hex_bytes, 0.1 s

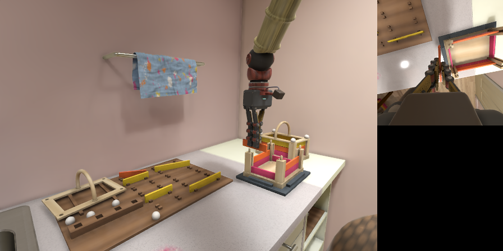R 231 184 671, -1 100 -1, 86 1 52, 5. Base. Camera 351, 0 18 98, 100 1 0

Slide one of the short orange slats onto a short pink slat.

7D888C8138037FF767FFF800800800
